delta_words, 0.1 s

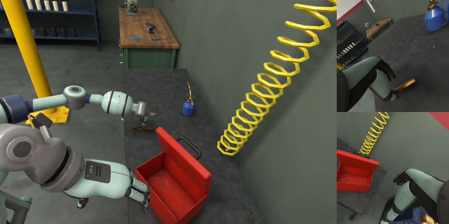R -69 404 197, 0 100 0, 98 0 19, 96, tips 15 -12 123, 21 106 124, 4 106 125, -13 107 122. L -59 867 909, 1 100 0, 6 0 -100, 34, tips 15 -22 124, 21 -71 125, 4 -72 125, -13 -72 122. Camera 1808, 7 64 76, 99 -10 0

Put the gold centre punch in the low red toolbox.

R right 1 L right 1 down 28 tipaway 0 open 2t500501500i500499500m500499500r500499500
